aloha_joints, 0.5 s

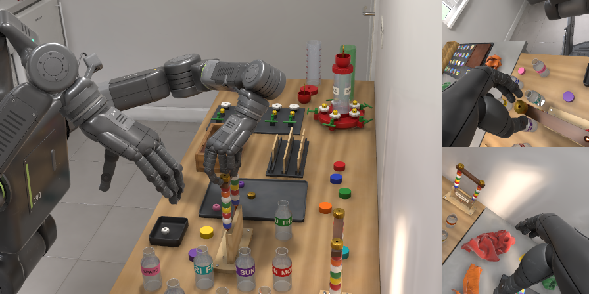R joints 134 58 -77 98 -87 103 -140, 437 -305 431, 0 0 -100, 100 0 0, 96, tips 15 -12 123, 21 106 124, 4 106 125, -13 107 122, -28 104 102. L joints 107 22 -85 65 133 -99 -80, 489 65 246, 0 1 -100, 66 75 1, 29, tips 15 -25 125, 24 -69 126, 6 -69 126, -10 -40 64, -22 -39 59. Torso joints 234. Base. Camera 745 -1081 914, -20 87 -46, 98 20 -5
[1.865, 0.381, -1.478, 1.137, 2.317, -1.723, -1.392, 0.31, 0.015, -0.025, 0.125, 0.024, -0.069, 0.126, 0.006, -0.069, 0.126, -0.010, -0.040, 0.064, -0.022, -0.039, 0.059, 2.333, 1.020, -1.352, 1.718, -1.526, 1.803, -2.438, 1.00, 0.015, -0.012, 0.123, 0.021, 0.106, 0.124, 0.004, 0.106, 0.125, -0.013, 0.107, 0.122, -0.028, 0.104, 0.102, 0.234, 0.000, 0.000, 0.000]

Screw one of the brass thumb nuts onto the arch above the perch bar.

[2.076, 0.676, -1.715, 1.691, 2.036, -1.021, -0.229, 0.31, 0.015, -0.025, 0.125, 0.025, -0.069, 0.126, 0.006, -0.069, 0.126, -0.010, -0.040, 0.066, -0.021, -0.039, 0.059, 2.343, 1.021, -1.364, 1.716, -1.522, 1.798, -2.440, 1.00, 0.015, -0.012, 0.123, 0.021, 0.106, 0.124, 0.004, 0.106, 0.125, -0.013, 0.107, 0.122, -0.028, 0.104, 0.102, 0.233, 0.000, 0.000, 0.000]
